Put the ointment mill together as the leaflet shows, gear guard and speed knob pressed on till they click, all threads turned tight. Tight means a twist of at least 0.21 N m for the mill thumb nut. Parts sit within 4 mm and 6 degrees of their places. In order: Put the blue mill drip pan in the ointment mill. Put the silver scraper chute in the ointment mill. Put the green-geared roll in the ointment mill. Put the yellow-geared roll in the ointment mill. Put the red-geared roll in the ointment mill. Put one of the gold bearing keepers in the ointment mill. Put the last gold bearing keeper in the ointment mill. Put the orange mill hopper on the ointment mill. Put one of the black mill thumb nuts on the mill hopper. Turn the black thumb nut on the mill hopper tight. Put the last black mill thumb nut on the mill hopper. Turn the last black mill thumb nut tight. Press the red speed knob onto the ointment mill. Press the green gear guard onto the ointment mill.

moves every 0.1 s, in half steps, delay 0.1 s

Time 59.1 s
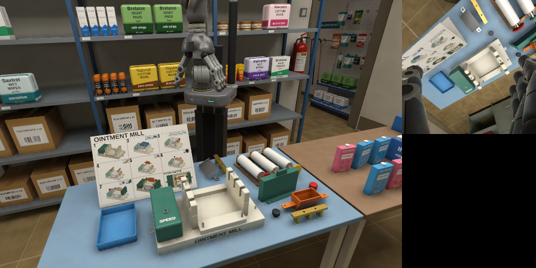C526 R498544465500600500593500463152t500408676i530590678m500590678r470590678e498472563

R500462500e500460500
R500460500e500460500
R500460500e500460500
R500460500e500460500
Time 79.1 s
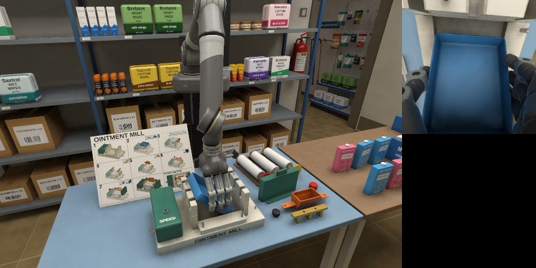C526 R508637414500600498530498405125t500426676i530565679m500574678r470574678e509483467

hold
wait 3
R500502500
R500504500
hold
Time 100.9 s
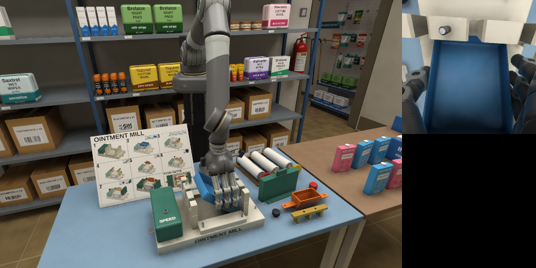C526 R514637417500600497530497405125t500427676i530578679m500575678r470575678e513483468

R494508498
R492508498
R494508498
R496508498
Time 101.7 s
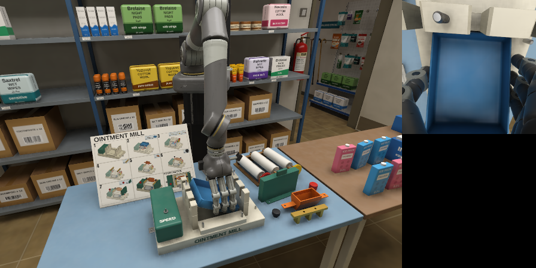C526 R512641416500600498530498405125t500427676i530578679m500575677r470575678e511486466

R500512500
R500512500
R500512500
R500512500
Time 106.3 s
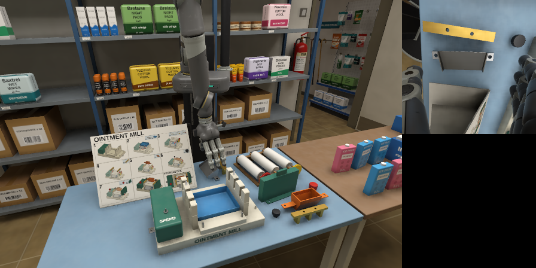C526 R507640483509600501539498408152t500408676i530590678m500591678r470591678e489473471

hold
hold
hold
R494514500t500508500i500492500m500491500r500491500
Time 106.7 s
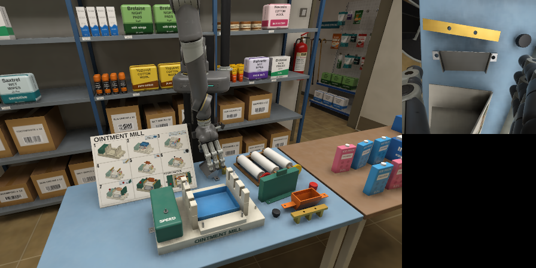C526 R507641484509600501539498408152t500408676i530590678m500591678r470591678e488474471

R488532502502500500500t500512500i500488500m500488500r500488500
R486546502i500489500m500489500r500489500
R488552504t500508499i500489499m500489499r500489499
R492548504500500500500t500507500i500489500m500489500r500489500
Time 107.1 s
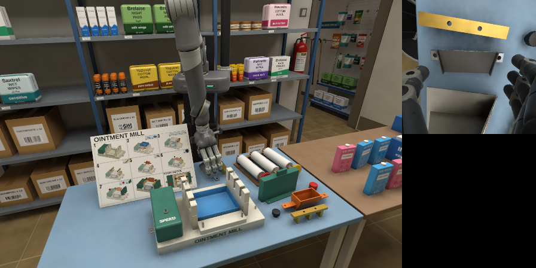C526 R504650484509600502539499408132t500420676i530576678m500576678r470576678e485485465

R498538502t500507500i500489500m500489500r500489500
R500524500t500507499i500488500m500488500r500488500
R500514500t500507499i500488500m500488500r500488500e494516494
Rt500508499i500490500m500499500r500490500e494508498
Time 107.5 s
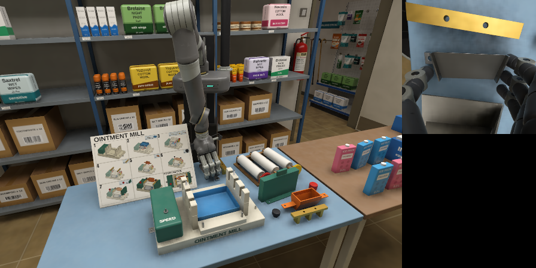C526 R504656484509600503539499408109t500428676i530561678m500561678r470561678e484492462

Ri500503500m500504500r500495500
Rt500501501i500499500m500497500r500501500
Rt500505501i500494500m500493500r500499500
Rt500510502i500489500m500490500r500496500
Rt500513501r500495500
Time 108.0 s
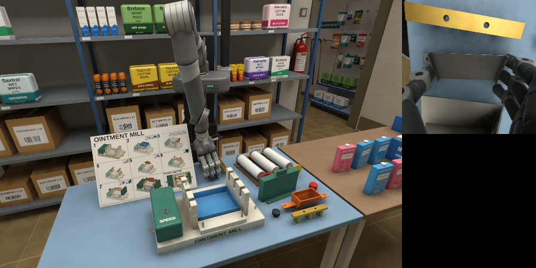C526 R504656485509600503539499408107t500430676i530560678m500561678r470556678e484492462

Rt500517501i500487500m500488500r500491500
Ri500486500
R502494500m500487500
R508468498
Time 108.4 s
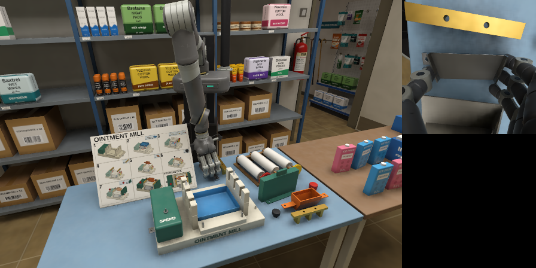C526 R504656485509600503539499408105t500431676i530560678m500560678r470548678e484491462

R516436492
R532414478
R546404462
R546404440502496500500
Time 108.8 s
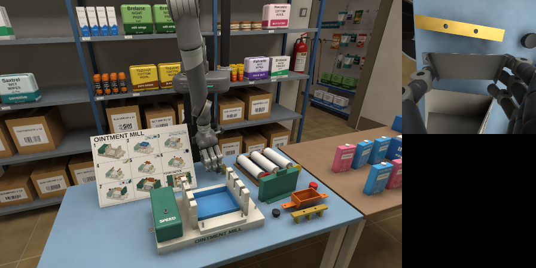C526 R509641481509600502539498408105t500431676i530559678m500560678r470547678e492472472

R538408424500490500500
R530414414500476500500
R526418408500462502500
R528426400498454502500
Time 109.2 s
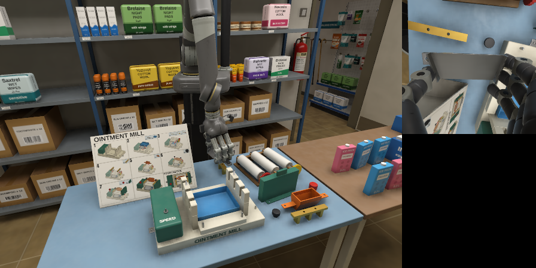C526 R517621464509600503551498414105t500431676i530559678m500560678r470547678e501456487

R532436394498452502500
R534454388500454502500
R532470382500454500500e512528470
R522480378500454500500e504540458
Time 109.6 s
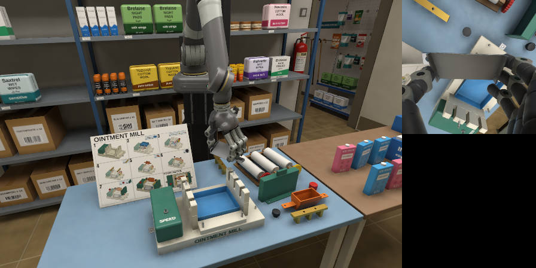C526 R523609440506600505578499438105t500431676i530559678m500560678r470547678e504457486

R510484376498454500500
R494482376498454500500
R484484376498454500500
R478502380498456500500
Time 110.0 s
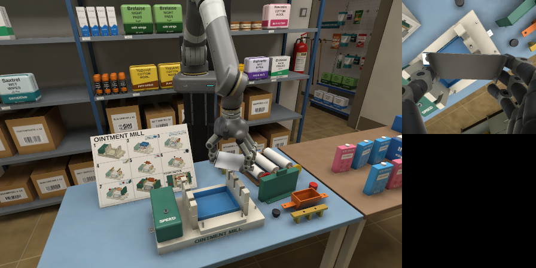C526 R524605412503600507595499470105t500431676i530559678m500560678r470547678e501469475

R478530388500456500500
R480566410500454498500
R486594436500456498500
R492598464498462500500
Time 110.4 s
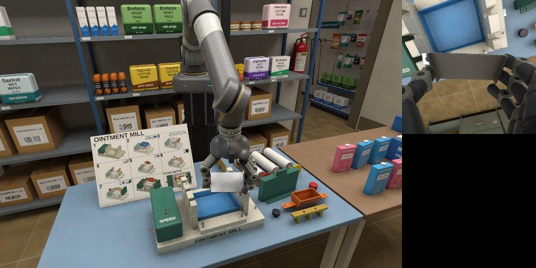C526 R519615390501600509600499505105t500431676i530559678m500560678r470547678e498493462

R498588484498468500500
R500570496498478498500
R500552498498486498500
R500526500
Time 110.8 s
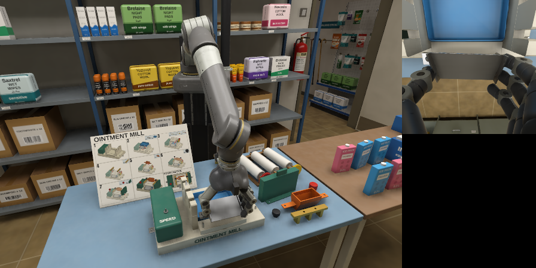C526 R518633387499600510596498526105t500431676i530559678m500560678r470547678e498507457

R502506500
R502498502498500500500
hold
hold
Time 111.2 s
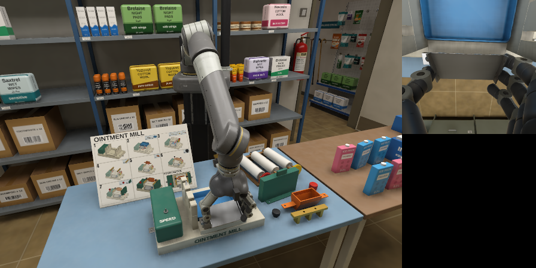C526 R518635387499600509596498528105t500431676i530559678m500560678r470547678e498507457

hold
R500502500500502502500
R500506500
R500510500
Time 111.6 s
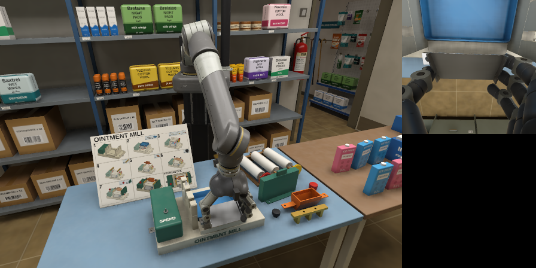C526 R518636387499600509596499527105t500431676i530559678m500560678r470547678e499508457

R500510500
R500508500
R500508500
R500508500
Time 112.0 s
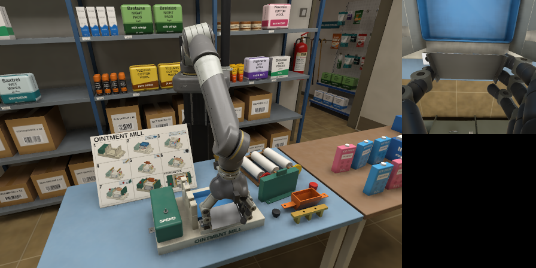C526 R518638387499600509596499527105t500431676i530559678m500560678r470547678e499510457

R500508500
R500508500
R500510502
R500510502
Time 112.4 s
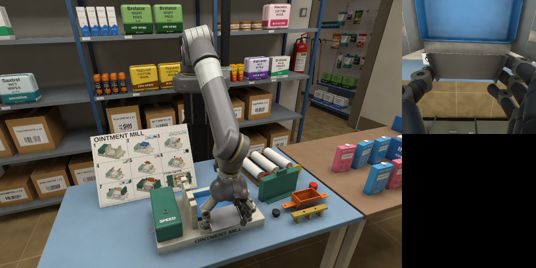C526 R518640387499600509596499528105t500431676i530559678m500560678r470547678e499511457

R500508500
hold
R500500500
hold
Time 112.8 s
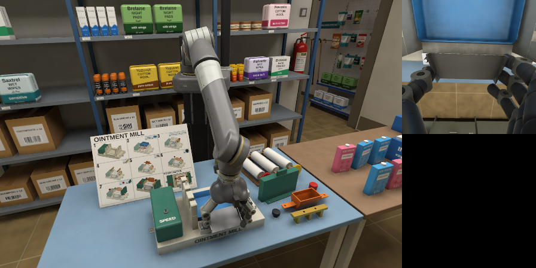C526 R518641387498600509596499527106t500431676i530560678m500560678r470547678e499512457

hold
R500502500t500508501i500493500m500494500
R500504500t500499500i500499500m500499500
R500502500t500498500i500501500m500501500r500502500
R500500500t500498500i500503500m500503500r500503500
R500496500t500497500i500504500m500504500r500505500
R500488498t500494500i500508500m500508500r500512500
R498466488t500493500i500514500m500510500r500523500
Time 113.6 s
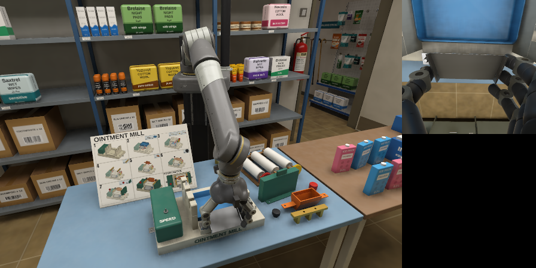C526 R518641387498600509596499527113t500427676i530563678m500564678r470551678e499512457

R494444476500502502500t500498500i500509500m500507500
R492430468500516502500t500501500i500503500
R498426472500532504500
R516418502498548506500t500501500
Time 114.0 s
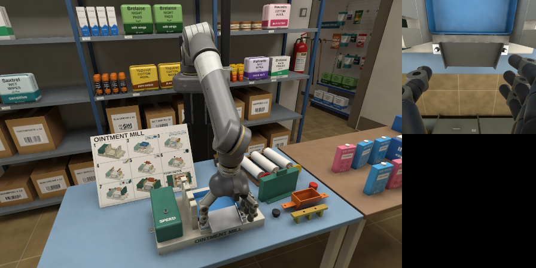C526 R517628381498600508598500519123t500425676i530573678m500572678r470572678e500507458

R536416538496562506500
R546436572496568506500
R546468594496570506500
R544496604496572506500e554420550
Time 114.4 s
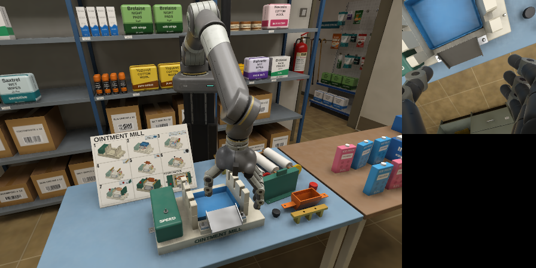C526 R525613392498600506596504471123t500425676i530573678m500572678r470572678e507484466

R546512608496572506500
R548518612496572506500
R550518612496572504500
R552514610496572504500
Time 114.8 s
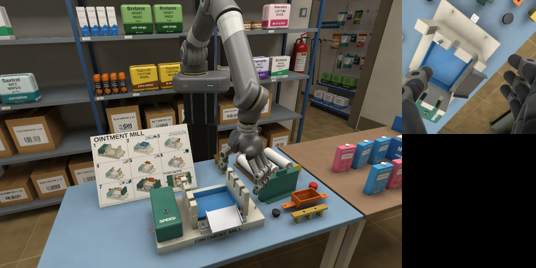C526 R536616416496600503565505424123t500425676i530573678m500572678r470572678e521472478

R556510608496572504500
R560508606496572504500
R560510606496572502500
R560514606494572502500
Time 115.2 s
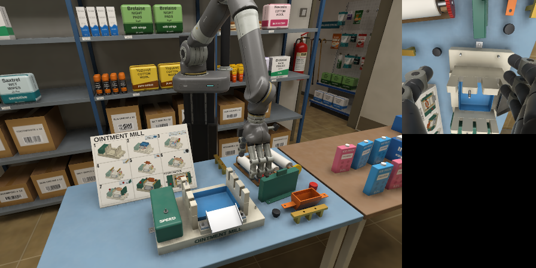C526 R549618439495600502514503401123t500425676i530573678m500572678r470572678e537466492

R560518606494572502500
R564522604494572502500
R562530602494572502500
R558538600494572500500
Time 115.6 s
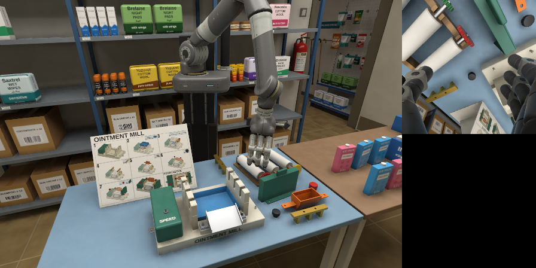C526 R563623462495600500459497409123t500425676i530573678m500572678r470572678e554467508

R556544598494570500500
R548542586494562500500e564536578
R542542574494554500500
R532536556496544500500
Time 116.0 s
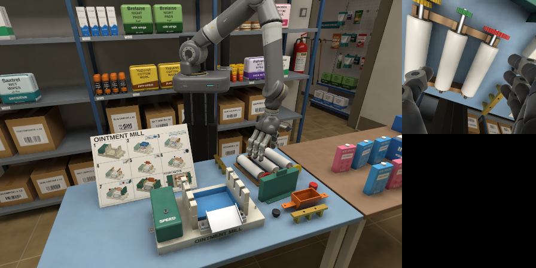C526 R575632483493600498419493442123t500425676i530573678m500572678r470572678e568474525

R522528542496532498500
R512516522498518498500
hold
hold
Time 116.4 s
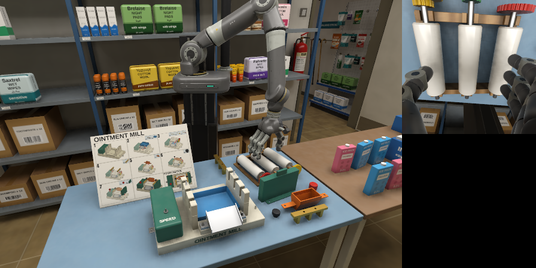C526 R579637490493600497409493460123t500425676i530573678m500572678r470572678e572478530

R500500500
Rt500503500i500497500m500497500r500497500
R500506500t500512500i500489500m500489500r500489500
R498516500i500488500m500488500r500489500
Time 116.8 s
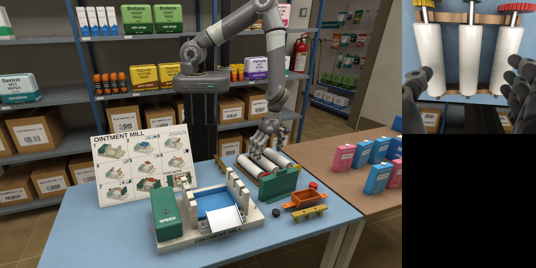C526 R579637490493600497409493460120t500427676i530571678m500570678r470570678e572478530

R498520498t500509500i500488500m500488500r500489500
R498520498t500505500i500488500m500488500r500488500
R496522500500498500500t500505500i500488500m500488500r500488500
R498524500t500506500i500488500m500488500r500488500
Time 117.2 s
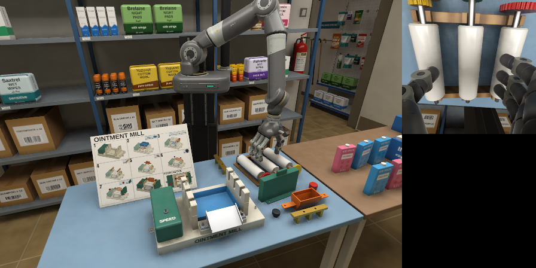C526 R579642490493600497409493459094t500437676i530555678m500554678r470555678e573482527

R498530498t500509500i500488500m500488500r500488500
R496538498t500510500i500488500m500488500r500488500
R496538500t500508500i500488500m500488500r500488500
R500532500t500511500i500488500m500488500r500488500
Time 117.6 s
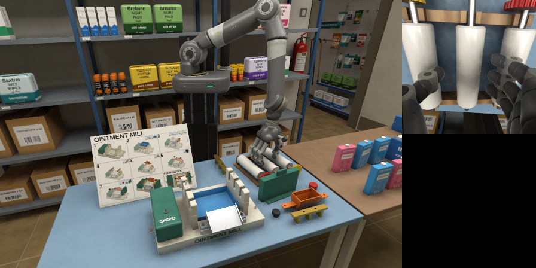C526 R578649489493600497409493459068t500449676i530540678m500540678r470541678e575487522

R500520500t500512500i500490500m500494500r500489500
R498510500t500512500i500495500m500495500r500495500
R500504502t500512500i500501500m500501500r500501500
R502502502t500502499i500498499m500498499r500497499
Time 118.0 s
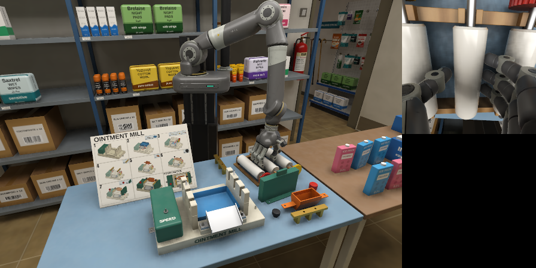C526 R578653489493600497409493459047t500461676i530532679m500532678r470532679e575490521

Rt500508497i500492498m500493498r500491498
Rt500519494i500484496m500485496r500484496
Rt500528490i500481495m500482495r500481495
hold
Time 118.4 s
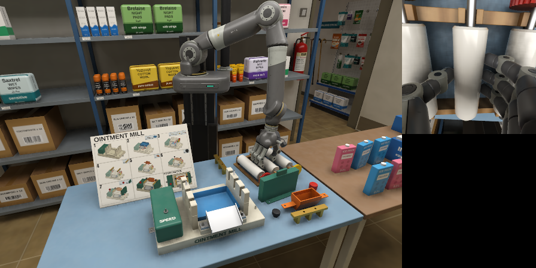C526 R578653489493600497409493459043t500464675i530530678m500531678r470531678e575490520

Rt500529490i500481495m500482496r500480495
R502496502m500482495r500480494
R502468502
R498434500
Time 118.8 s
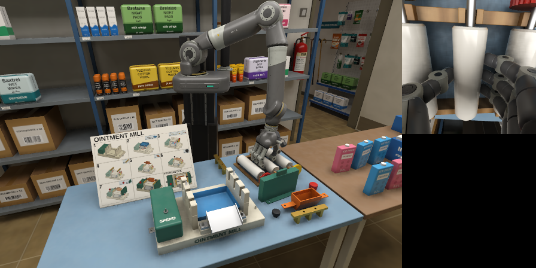C526 R578653490493600497409493459042t500464675i530530678m500530678r470530678e575488522

R480406486498492498500
R458392472498484498500
R440402448498472498500
R428420428496460498500
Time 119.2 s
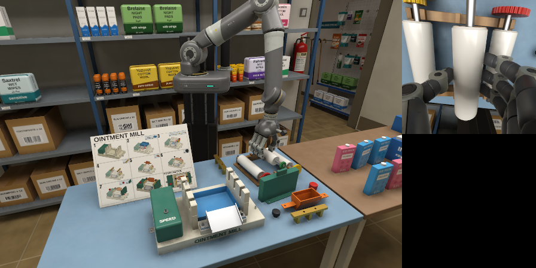C526 R572633485495600495413493451042t500464675i530530678m500530678r470530678e564470522

R424436416494456500500
R426444410494456500500
R428448406494456500500
R428452404494456500500
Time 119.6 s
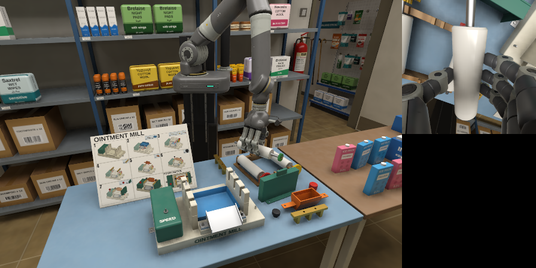C526 R556620466499599490435491425042t500464675i530530678m500530678r470530678e545459509

R428456402492454502500
R430460400492456502500
R432464400492456502500
R432470396490456502500
